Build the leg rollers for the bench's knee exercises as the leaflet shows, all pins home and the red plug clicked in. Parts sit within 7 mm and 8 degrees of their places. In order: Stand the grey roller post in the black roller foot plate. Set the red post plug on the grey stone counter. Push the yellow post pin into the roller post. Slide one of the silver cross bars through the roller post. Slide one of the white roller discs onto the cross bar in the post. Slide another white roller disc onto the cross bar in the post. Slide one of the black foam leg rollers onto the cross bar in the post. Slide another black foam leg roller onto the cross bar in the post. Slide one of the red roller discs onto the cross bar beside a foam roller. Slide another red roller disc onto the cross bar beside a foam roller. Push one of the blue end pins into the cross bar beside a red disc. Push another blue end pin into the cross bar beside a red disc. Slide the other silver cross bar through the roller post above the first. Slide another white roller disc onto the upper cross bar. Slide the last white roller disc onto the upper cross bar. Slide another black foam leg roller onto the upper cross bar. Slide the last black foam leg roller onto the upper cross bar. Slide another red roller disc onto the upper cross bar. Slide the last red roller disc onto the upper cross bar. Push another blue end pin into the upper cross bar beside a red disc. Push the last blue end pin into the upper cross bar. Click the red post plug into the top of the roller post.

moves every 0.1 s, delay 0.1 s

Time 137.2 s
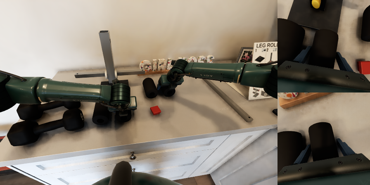C540 R538606386492587549599501515078e594540307 L482606343493587550599500514073e414541299 E493540

R500500500500500500460 L500500500500500500460
R500500500500500500490 L500500500500500500490
R500500500500500500490 L500500500500500500490
R500500500500500500490 L500500500500500500490
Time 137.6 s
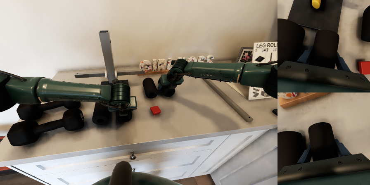C540 R538606386492587549599501515069e594540307 L482606343493587550599500514069e414541299 E493540

hold
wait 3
R500490500 L500485500
R500480500 L497469502500502500500
R499472501502496499500 L487461508503510503500e482474491
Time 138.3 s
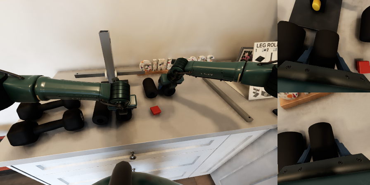C541 R538603386492587549599501515069e594539307 L482602343494587550599500513069e414540298 E493540

R498472502503492498500 L475461514505520506500
R496479504504485496500e504491497 L465464520506529509500
R494487506506479495500e504494497 L458466523507534510500
R494491507508475494500e506499496 L454470524508534510500
